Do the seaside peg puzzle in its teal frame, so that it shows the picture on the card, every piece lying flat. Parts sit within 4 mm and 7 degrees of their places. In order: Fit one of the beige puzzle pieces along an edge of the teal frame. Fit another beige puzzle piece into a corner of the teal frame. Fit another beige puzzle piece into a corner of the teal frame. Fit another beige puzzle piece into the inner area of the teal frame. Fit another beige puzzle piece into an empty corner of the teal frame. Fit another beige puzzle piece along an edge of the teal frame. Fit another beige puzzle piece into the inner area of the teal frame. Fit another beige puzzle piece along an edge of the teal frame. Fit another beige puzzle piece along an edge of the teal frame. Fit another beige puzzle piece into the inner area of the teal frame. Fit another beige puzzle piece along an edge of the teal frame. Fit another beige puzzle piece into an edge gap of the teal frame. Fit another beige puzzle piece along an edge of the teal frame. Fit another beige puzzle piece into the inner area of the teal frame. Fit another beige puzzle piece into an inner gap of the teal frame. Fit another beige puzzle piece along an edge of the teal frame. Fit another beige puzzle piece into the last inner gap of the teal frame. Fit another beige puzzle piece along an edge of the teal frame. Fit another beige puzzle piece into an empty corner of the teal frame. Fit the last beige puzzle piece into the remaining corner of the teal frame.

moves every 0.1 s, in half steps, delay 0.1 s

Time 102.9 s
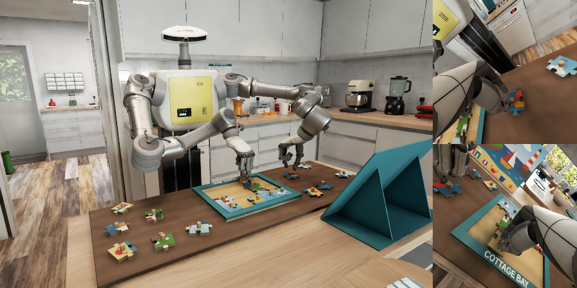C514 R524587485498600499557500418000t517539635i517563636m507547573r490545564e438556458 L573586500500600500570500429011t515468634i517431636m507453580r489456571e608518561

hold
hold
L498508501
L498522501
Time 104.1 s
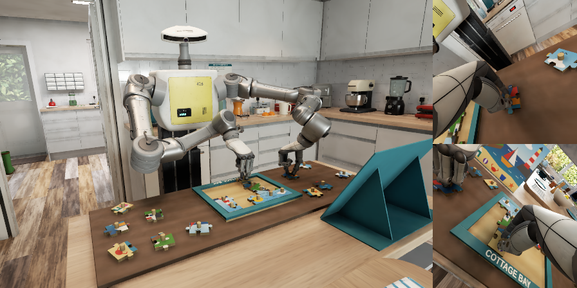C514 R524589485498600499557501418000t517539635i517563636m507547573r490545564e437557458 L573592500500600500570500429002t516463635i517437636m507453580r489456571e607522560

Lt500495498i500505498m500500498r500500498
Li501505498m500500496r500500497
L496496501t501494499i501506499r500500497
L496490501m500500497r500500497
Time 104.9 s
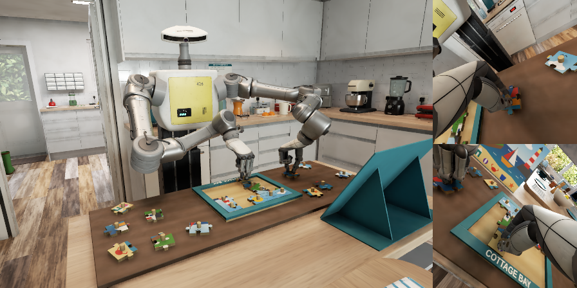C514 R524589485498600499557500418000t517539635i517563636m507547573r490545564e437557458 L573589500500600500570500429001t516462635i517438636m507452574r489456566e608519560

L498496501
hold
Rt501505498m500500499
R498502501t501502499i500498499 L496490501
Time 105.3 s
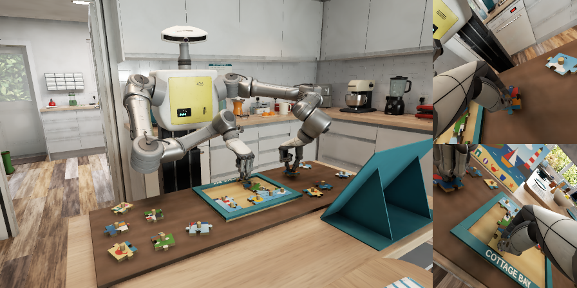C514 R524589485498600499557501418000t517539635i517563636m507547573r490545564e437557458 L573588500500600500570500429001t516462635i517438636m507452573r489455565e608519560

R499508502t500499500i500501500m500500501 L496478501
R499510502m500500501 L494466498499492498500
R498506501t500499500i500501500 L489462495501482498500
R496500501t500499500i500501500 L474468487500462500500
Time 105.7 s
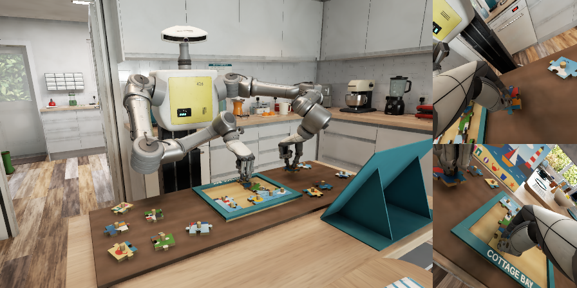C514 R524591485498600499557500418002t516538635i517564636m507548574r490545564e437558459 L572582499501600500574499433001t516462635i517438636m507452573r489455565e609516561

R498494501t500498500i500502500 L462482480498440499500
R498492501t499494500i499506500m500500501r500500501 L453490475498424499500
R498490501m500500502r500499504 L449490472498416501500e508494531
R498486501i499504500m500499504r500499505 L447490472498414501500e509492536
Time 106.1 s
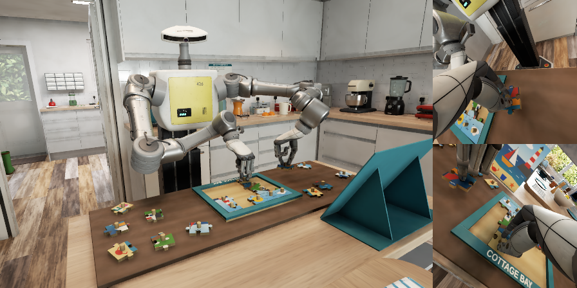C514 R524590485498600499557501418009t516533635i517569636m507548575r490544566e438557458 L564580494502600500597498478001t516462635i517438636m507452573r489455565e610514567

R496480501i500501500m500499504r500499505 L447492472498414501500e508492533
R489476493501498498500m499499503 L447494472498416501500
R480472480501492498500m499500502e475474477 L449494472496416499500
R460476454500480500500i500499500m500501502r500500501 L447496472496416499500
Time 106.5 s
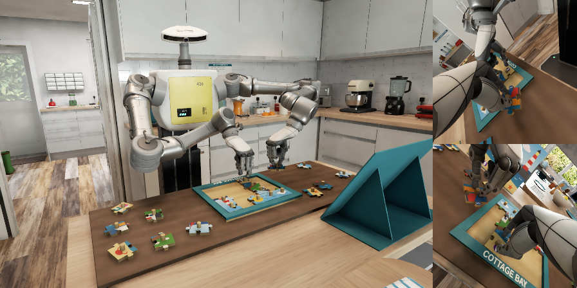C514 R522585483499600500559500419010t515532635i517570636m507546579r490543571e435555456 L554579488503600501592497539001t516462635i517438636m507452573r489455565e612512572

R436484428500466500500 L445496471494416500500
R419488407500458500500 L442498470494416500500
R412490401502454501500e329430466 L441498472494416500500
R411490398502454499500e331416481 L445500471494414500500
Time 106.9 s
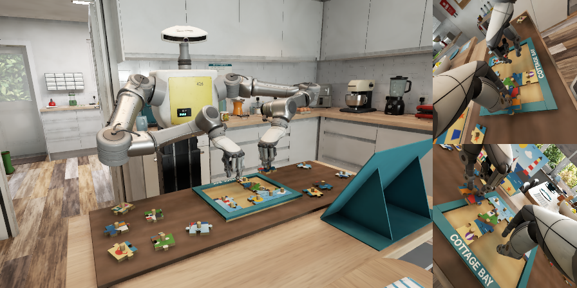C514 R507583466498600499579501439010t515532635i517569636m507547580r490543571e406543447 L543578482503600501554498584001t516462635i517438636m507452573r489455565e610522571

R413492399502454499500 L447500472494414500500
R413494399501454498500 L447502472494414500500
R413496399500454500500 L448504470494414500500
R411498398502454501500 L448506470496414499500
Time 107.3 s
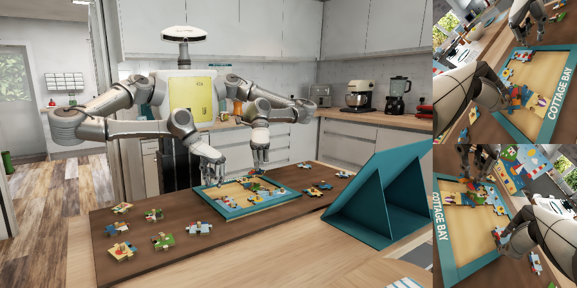C514 R489582445499600499595501470010t515532635i517569636m507547580r490543571e377524448 L532579475501600499494501600001t516462635i517438636m507452573r489455565e600542556

R413498399502454499500 L447506472497414497500
R417498400502458499500 L451506475497420497500
R421500405500460500500 L452506477498426499500e418502396
R426502410500460500500 L461510482498438499500e457426396
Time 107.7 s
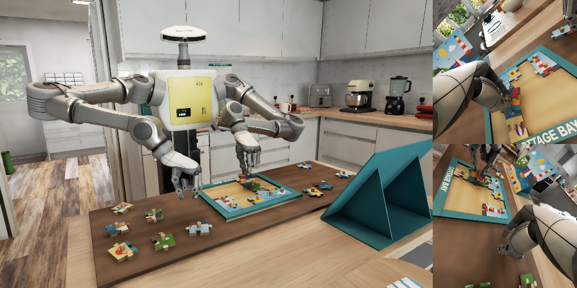C514 R471582423499600500600501501010t515532635i517569636m507547580r490543571e367507451 L522581470501600499440502580001t516462635i517438636m507452573r489455565e580552534

R422504409500456500500 L477514486499456498500e480414420
R421504407500454500500 L489520493499476498500e486450457
R419506407501452502500 L496522501500490500500e494476482
R419508406501452502500 L499518504e502484492
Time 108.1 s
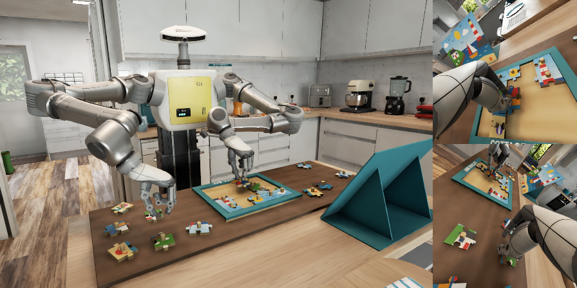C514 R454583402500600499595500532010t515532635i517569636m507547580r490543571e370509449 L518585467503600498424504565001t516462635i517438636m507452573r489455565e577540523

R420510409501454502500 L501512502e503484495
R433510425499462502500 L501508502e503488497
R454506453499474502500 Le502492499
R476504479501484504500 L501498504
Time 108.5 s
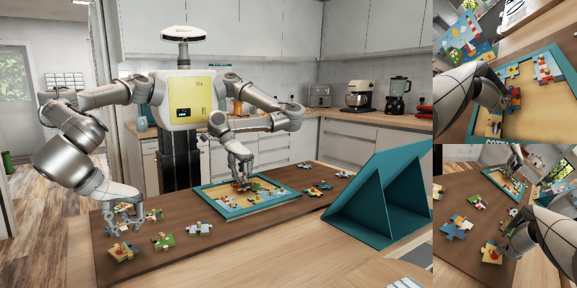C514 R440585386502600500583498556010t515532635i517569636m507547580r490543571e383515445 L518587467503600498424503565001t516462635i517438636m507452573r489455565e577538522

R491500496
R499500504499498504500
hold
R501498504
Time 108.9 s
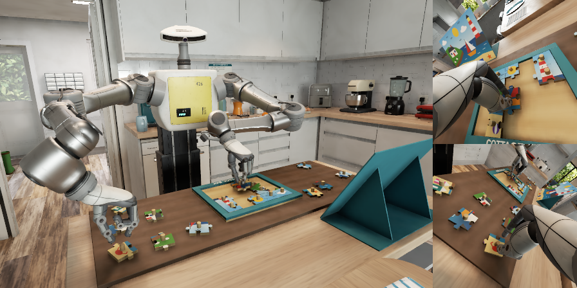C514 R439586385500600500581500559010t515532635i517569636m507547580r490543571e385515444 L518587467503600498424503565001t516462635i517438636m507452573r489455565e578537523

hold
hold
R503496505 L503498505
R504496507 L505498505
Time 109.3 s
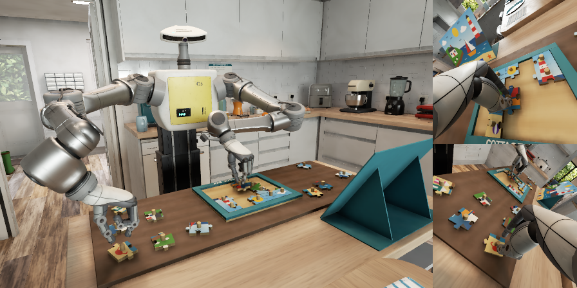C514 R439586385500600500581500559010t515532635i517569636m507547580r490543571e386515444 L518587467503600498424503565001t516462635i517438636m507452573r489455565e578537523

hold
hold
hold
R501512504 L499500502e499492496
R501526504 L499502502e500484492
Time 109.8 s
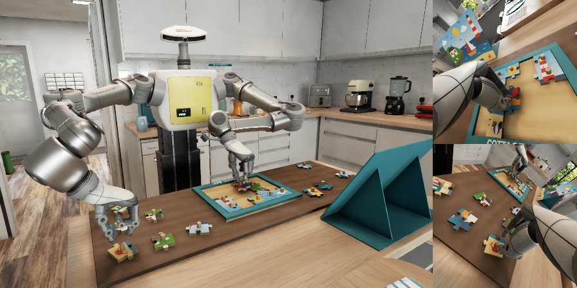C514 R439586385500600500581500559010t515532635i517569636m507547580r490543571e386515444 L519587467503600498424503565001t516462635i517438636m507452573r489455565e578537523

R501528502 L499502502e502480492
R499518502t501503500i500497500 L499502502e502480492
R501510504t501506500i500494500 L501506502e502482494
R501506504i500494500 L501508504t502495499r500500499e500486494
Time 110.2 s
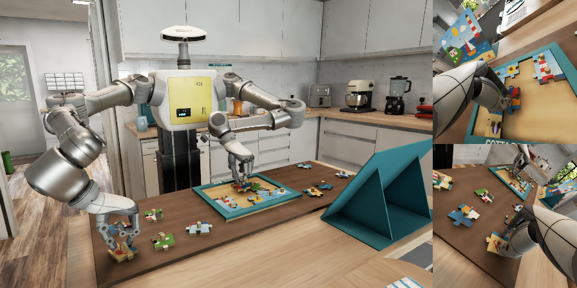C514 R439591385500600500581500558008t516533635i517568636m507547580r490543571e387518444 L519588467503600498424504565001t516462635i517438636m507452573r489455565e578533521

Rt501505500i501493500 L501506504t502495499e499490496
Rt501505500i501494500 Lt502495499
Rt500501499i500497499 Lt502494498
Rt501506498i501494498m500500498r500500499 Lt503494498
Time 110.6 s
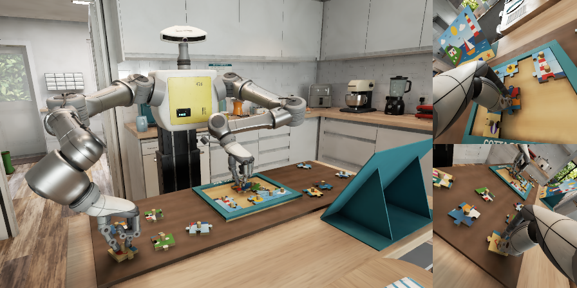C514 R439592385500600500581500559001t516537635i517562637m507547580r490543571e387519444 L519589467503600498424503565001t516463635i517438636m507452573r489455564e578532521

Rm500500496r500500497 Lt503495498
R501496504t501507498i501494498 Lt502495499
R501492504m500500497r500500497 Lt502495499
R501486504m500500497r500500497 Lt503495499
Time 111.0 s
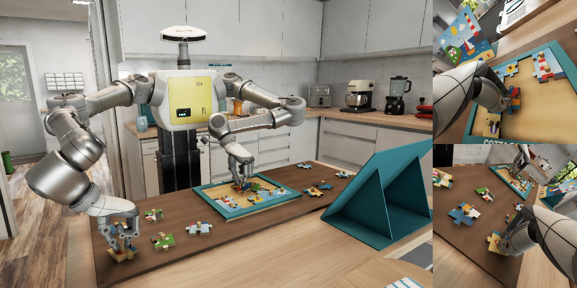C514 R439592385500600500581500559001t516538634i517562636m507547577r490543569e387518444 L519589467503600498424503565001t516463634i517438636m507452573r489455564e578532521

R501478504 Lt503494499
R501476504 Lt503495499
R501482504m500500498r500501498 Lt503495499
Lt503495499
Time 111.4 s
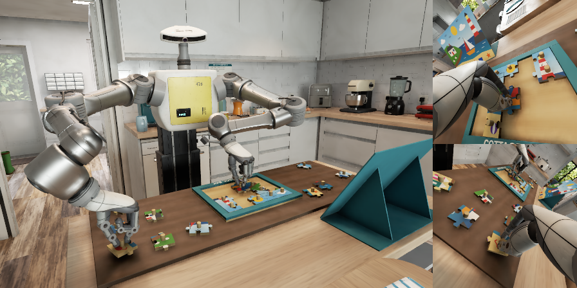C514 R439588385500600500581500559001t516538634i517562636m507548574r490543566e386517444 L519589467503600498424503565001t516462635i517438636m507452573r489455564e578532521

L499498502t503495499
Lt503495499
R499494504 L499498502498500499500t502496499i500504499
R499484504 L501504502t501499500i500501500e497492495
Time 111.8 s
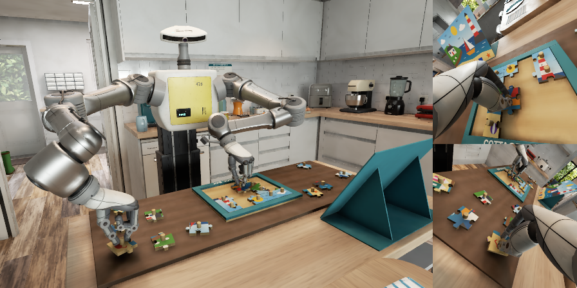C514 R439588385500600500581500559001t516538634i517562636m507548573r490544564e386517444 L519589467503600498424504565001t516463635i517438636m507452573r489455564e578532521

R503474505 L501508504499500498500t500501500i500499500e498488493
R511466515500506500500 L501508504e496484491
R521464530500516500500 Lt500501500e498480491
R543470559498534499500 L501498502t500501500i500499500e498476491
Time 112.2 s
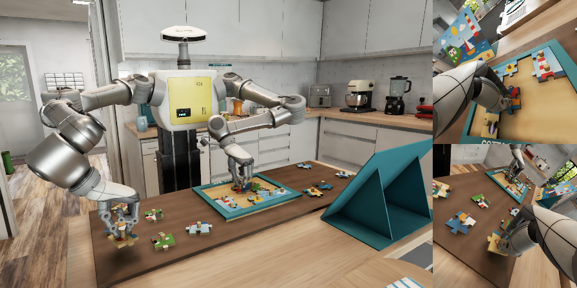C514 R441582388500600500584500554001t516538634i517562636m507548573r490544564e381513445 L519591467504600497424505565003t516464635i517437636m507452573r489455564e578528519

R564480587498550499500 L501492502t500504500i500497500e498476491
R578486605498558499500 L501490504t499507499i499492499m500500502r500501502e498474491
R581488608499560498500 L501490504i499493499m500501504r500501504e498474491
R578490603499558496500 L501486502t500502500m500502504r500501505e498472491
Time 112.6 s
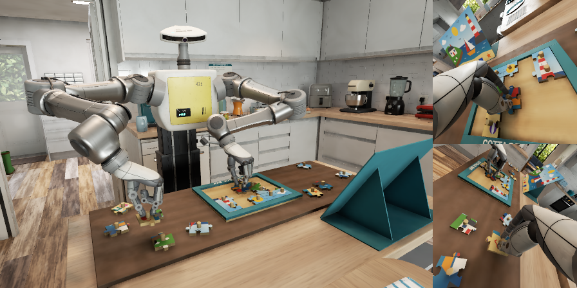C514 R458579409498600498599502512001t516538634i517562636m507548573r490544564e366504451 L519589468504600497424505565012t515470634i517431635m507453576r489456567e578523517

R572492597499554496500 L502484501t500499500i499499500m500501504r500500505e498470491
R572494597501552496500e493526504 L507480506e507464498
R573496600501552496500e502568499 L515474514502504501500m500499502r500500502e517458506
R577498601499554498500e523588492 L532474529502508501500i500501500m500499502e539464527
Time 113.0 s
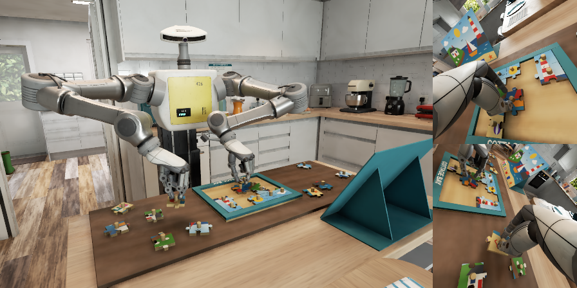C514 R471578426498600500598502479001t516538634i517562636m507548573r490544564e364507453 L520586468504600497425505566011t515469634i516430636m507454578r489456571e579515517

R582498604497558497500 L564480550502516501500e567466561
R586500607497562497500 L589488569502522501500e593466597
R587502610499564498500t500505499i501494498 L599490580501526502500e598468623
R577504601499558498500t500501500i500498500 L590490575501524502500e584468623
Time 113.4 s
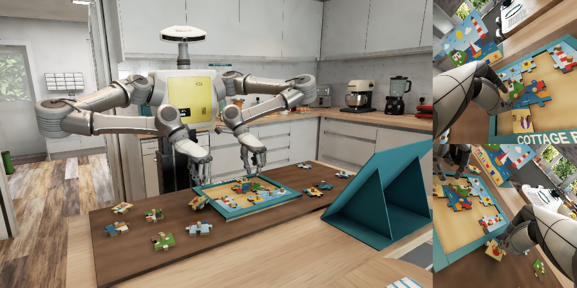C514 R488578448500600499579500439000t517543633i518557634m507548573r490544564e380529448 L536582481503600498435504576011t515469634i516430636m507453580r489457571e597508535

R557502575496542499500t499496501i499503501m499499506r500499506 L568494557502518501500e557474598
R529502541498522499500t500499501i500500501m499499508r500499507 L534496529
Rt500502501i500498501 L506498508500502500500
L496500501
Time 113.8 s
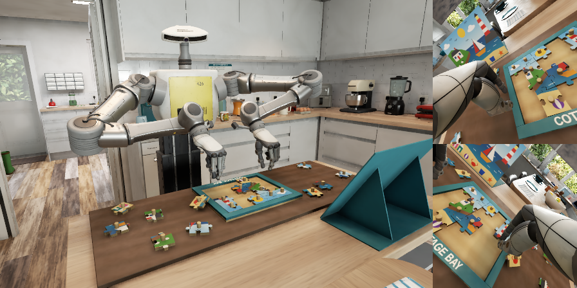C514 R496579458501600498565498424000t517541634i518558636m506546580r490543571e396538447 L546582489502600498442503581011t515468634i516431636m507453580r489457571e605505549

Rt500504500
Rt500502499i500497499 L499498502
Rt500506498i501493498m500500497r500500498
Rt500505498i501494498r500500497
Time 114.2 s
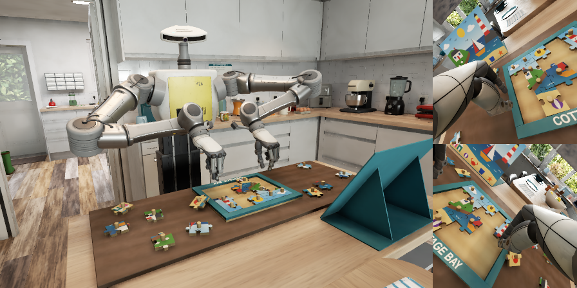C514 R496579458501600498566498425000t517543634i518556636m506547580r490543571e396538447 L546582488502600498442503581011t515468634i516431636m507453580r489457571e605505549

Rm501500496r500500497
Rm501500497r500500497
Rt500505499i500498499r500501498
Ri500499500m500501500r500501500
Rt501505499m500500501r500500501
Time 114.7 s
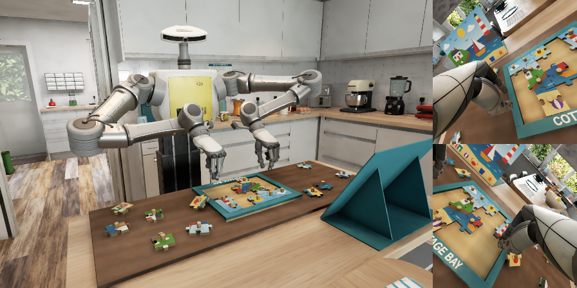C514 R496579458500600498566498425000t517541635i518553635m507547575r490544567e396538447 L546582488502600498442503581011t515468634i516431636m507453580r489457571e605505549

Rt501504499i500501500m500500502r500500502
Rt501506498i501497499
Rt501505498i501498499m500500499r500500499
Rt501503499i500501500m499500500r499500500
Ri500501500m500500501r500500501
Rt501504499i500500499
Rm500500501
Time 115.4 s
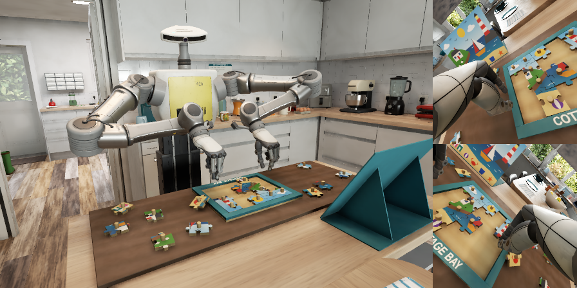C514 R496579458500600498566498425000t517541635i519554635m507547578r490544569e396538447 L546582488502600498442503581011t515468634i516431636m507453580r489457571e605505549

hold
Ri500501500
Rt501504499
R499494502t501503499i500502500
R499482502t500499499i499507501m500500501
R499462502t499492499i498515502m500500502r500499501
R499432502t498489500i497520502r500499502
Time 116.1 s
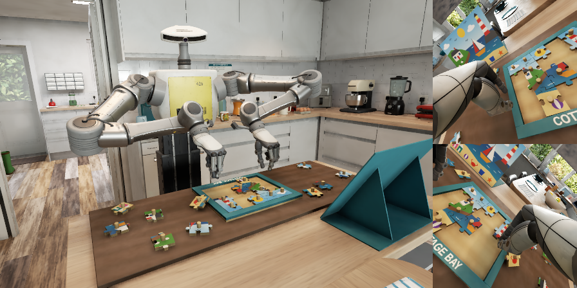C514 R496575458501600498566498425000t517539634i518557636m507547579r490544570e396536446 L546582488502600498442503581011t515468634i516431636m507453580r489457571e605505549

R499416502i498518501
R499432504t499495500
R499460504t500499500i500501498
R498482501
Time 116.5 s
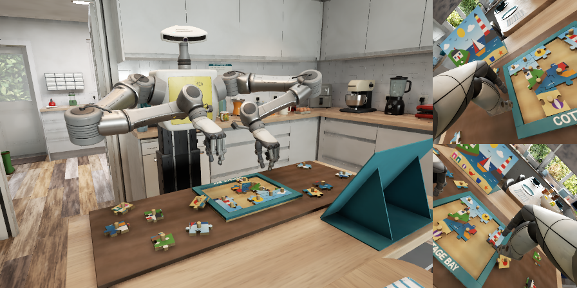C514 R496562458501600498566498425013t515530634i517573637m507547580r490543571e398528443 L546582488502600498442503581011t515468634i516431636m507453580r489457571e605505549

hold
Rt500501500
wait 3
R498500501
Re496494499
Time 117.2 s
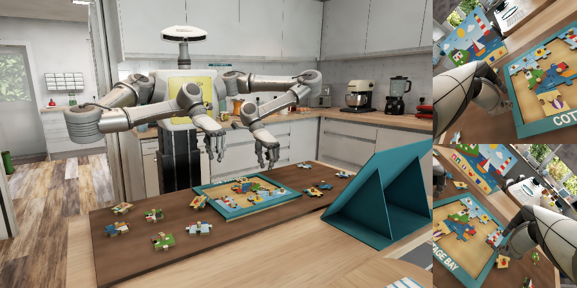C514 R496561458500600498566498425011t515531634i517571636m507547580r490543571e398527443 L546582488502600498442503581011t515468634i516431636m507453580r489457571e605505549

hold
hold
R498500501
hold
R493506496501500498500 L506498508500502500500
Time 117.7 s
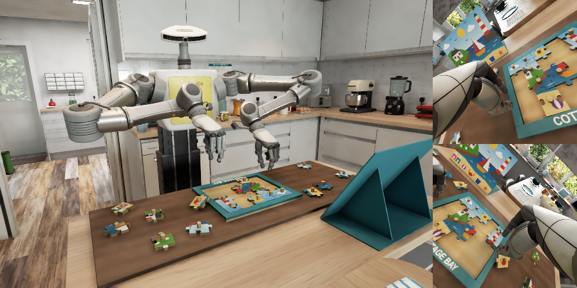C514 R496562458500600498566498425011t515531634i517571636m507547580r490543571e398526443 L546582488502600498442503581011t515468634i516431636m507453580r489457571e605505549

R487514488503498495500 L516496517500504500500
R480524482504496491500 L523496523500508500500e502430515
R473530478504494491500 L526496526500510500500e483352487
R469532475507494489500 L534492529500510500500e469340486
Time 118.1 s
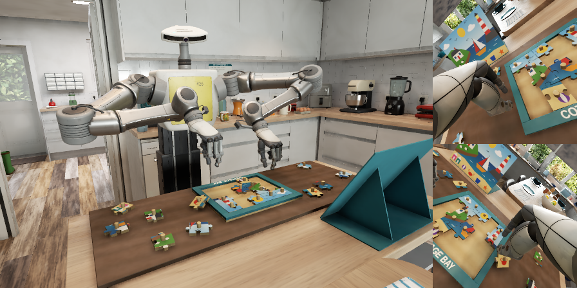C514 R492566454505600501568497426011t515531634i517571636m507547580r490543571e387529446 L550582492502600498446503584011t515468634i516431636m507453580r489457571e605491551

R468534471507496489500 L539490531502508501500e477382508
R468538471505496487500 L543492534502510501500e498438539
R461554461509492482500 L560496549502516501500e530482599
R449568450512490478500 L580498566502520501500e550516664
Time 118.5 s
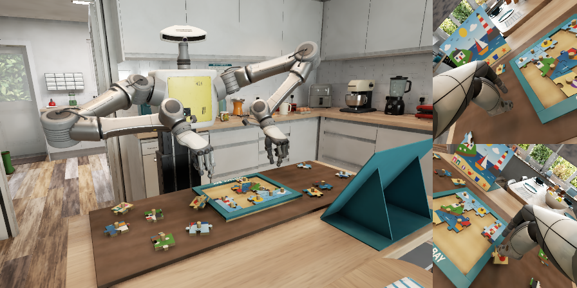C514 R486576447515599507571495429011t515531634i517571636m507547580r490543571e371532453 L560580499502600498454503589011t515468634i516431636m507453580r489457571e605475561

R455556459509492482500 L589500577501524502500e541532699
R471532476505494489500 L592504576501524502500e519532695
R486514490502498494500 L592510574502524501500e498528673
L593514572502524501500e483520651
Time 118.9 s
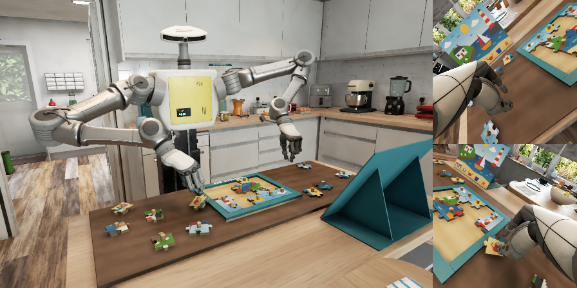C514 R479584441523596513573491432011t515531634i517571636m507547580r490543571e360532460 L579581515501600499470501595011t515468634i516431636m507453580r489457571e610481602

L589518571499524502500e474510621
R500500500 L580518566499522502500e474504590
L558512548500516500500e482502553
L534508528500508500500
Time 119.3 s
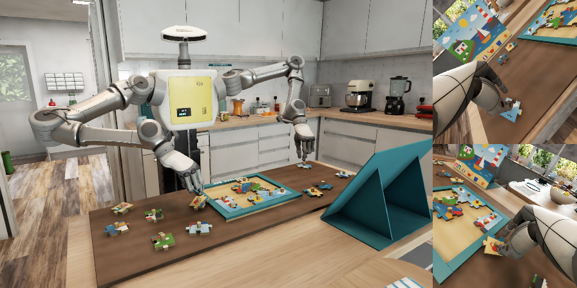C514 R479584441524596513573491432011t515531634i517571636m507547580r490543571e360532460 L596585528500600500485500599011t515468634i516431636m507453580r489457571e605482623

R498500501 L513504512
hold
hold
hold
hold
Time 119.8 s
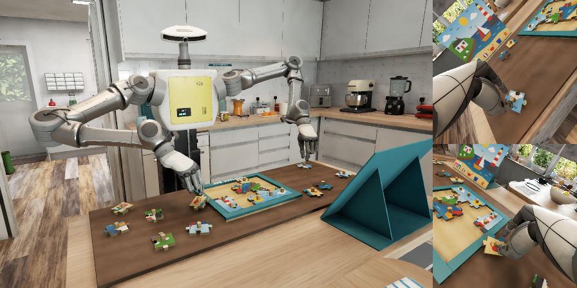C514 R479584441523596513573491432011t515531634i517571636m507547580r490543571e360533460 L598586530500600500486500599011t515468634i516431636m507453580r489457571e605482624

hold
L494498498
hold
hold
hold
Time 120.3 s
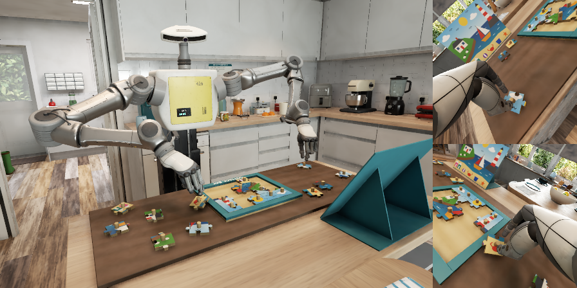C514 R479584441523596513573491432011t515531634i517571636m507547580r490543571e360533460 L598586529500600500486500599011t515468634i516431636m507453580r489457571e605482624

R501512502 L498512501
R505524505 L498526501
R507526506 L500528500
R503518503t500502500 L500522500500502500500t500499500i500502500
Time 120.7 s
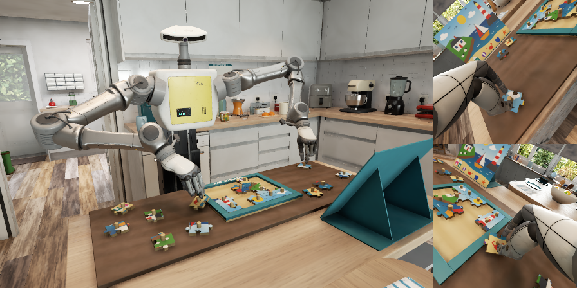C514 R480588441523596513573491432011t515531634i517571636m507547580r490543571e361536461 L598590529500600500486500599011t515468634i516431636m507453580r489457571e606484621

R501512502t501505500i500497500 L499512502t501496500i501505500
R499508504 L497506503500500500500i501505500
Rt501504500i500496500 Lt501496500i501506500
Rt501504500i500496500 Lt500497500i500505500
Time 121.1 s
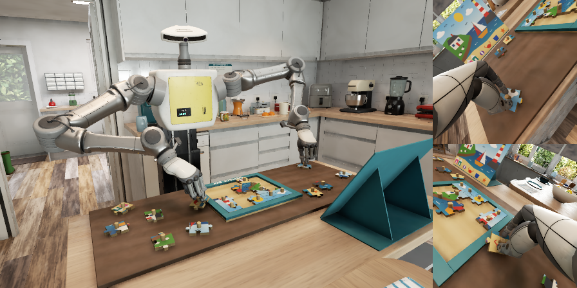C514 R481590442523596513573491432005t516536634i517568636m507547580r490543571e362538461 L598592529500600500486500599004t516465634i517436636m507453580r489457571e607485620

Ri500496500 Lt500497500i500505500
Rt500504500i500496500 Lt500497500i500504500
Rt501504500i501496500 Lt500497499i501504498
Rt500501499i500498499 Lt500496499i501505498m500500497r500500497
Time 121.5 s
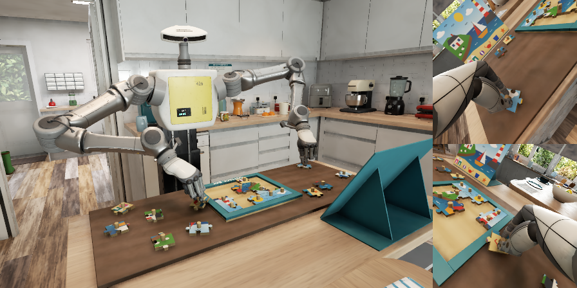C514 R481590442523596513573491432001t517539635i517564636m507547580r490543571e362538461 L598592529500600500486500599002t516464634i517439636m507453580r489457571e607485620

R498494499t501504498i501495498m500500498r500501498 L498494501t500494499i501507498
R496488499m500500497r500500497 L498488501t501494499m500500496r500500497
R494480498t501506499i501495499m500500496r500500497 L498480501m500500497r500500497
R492478500m500500497r500500497 L498478501m500500497
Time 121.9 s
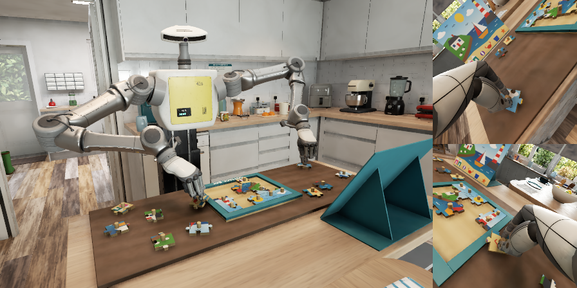C514 R480588441523596513573491432000t517539634i517563635m507547577r490543569e361536461 L598590529500600500486500599001t516463635i517439636m507453576r489457568e606484621

R494484500i500494499m500500497r500500497 L498484501
Rm500500497r500501497 Lm500500498r500499498
hold
hold
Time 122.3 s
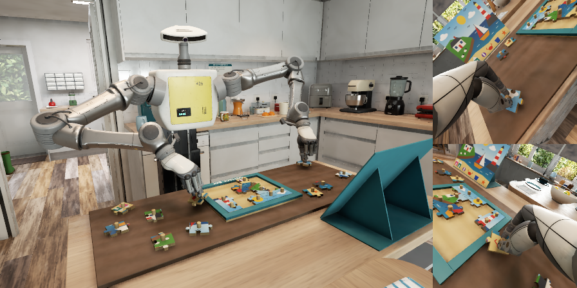C514 R480586441523596513573491432000t517539635i517563636m507547574r490544565e361535460 L598588529500600500486500599001t516463635i517439636m507453573r489456565e606483622

R500490500
R499480502
R506472510499504502500
R517472523499508504500
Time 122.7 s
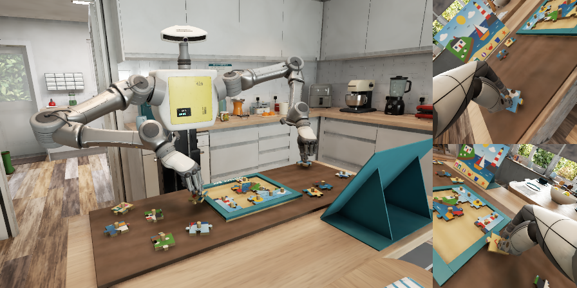C514 R481583442523596512572491431000t517539635i517563636m507547573r490544565e361533459 L597588529500600500486500599001t516463635i517439636m507453573r489455565e606483622

R537478547500520508500 L499498502
R557482569500530515500e603550463
R568486580498536516500e641558460
R571490585495536517500e666560467
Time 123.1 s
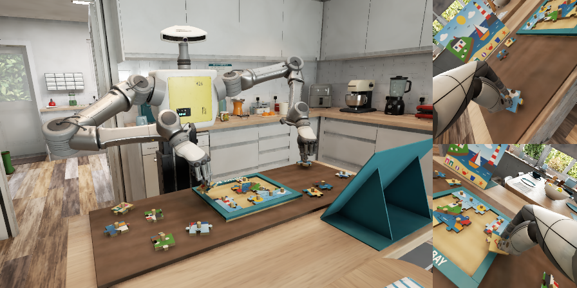C514 R491579454517598508558497419000t517539635i517563636m507547573r490544565e380543453 L598588529500600500486500599001t516463635i517439636m507453573r489455565e606483622

R570498587495538517500e683558482
R568502586494538515500
R562504578495534513500e673538516
R557506573495530513500e660458490
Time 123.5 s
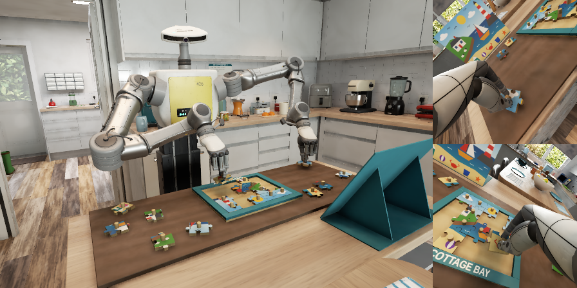C514 R505580470508600502535499406000t517539635i517563636m507547573r490544565e417554452 L598588529500600500486500599001t516463635i517439636m507453573r489455565e605483622

R545512557495524511500e632402470
R528518536496518507500e594416481
R513522520499510504500e551458495
R502522509e521478497
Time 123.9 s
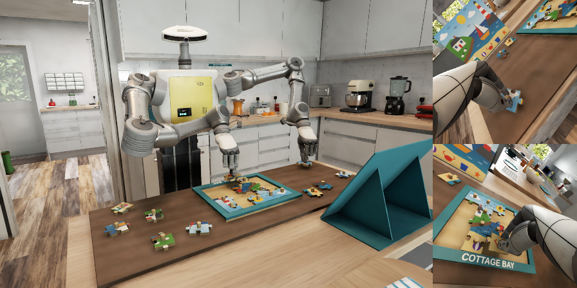C514 R512584479503600498522497402000t517539635i517563636m507547573r490544565e437539449 L598588529500600500486500599001t516463635i517439636m507453573r489455565e606483622

R497518503e507482496
R496512499e503482495
R498508499e503486497
hold
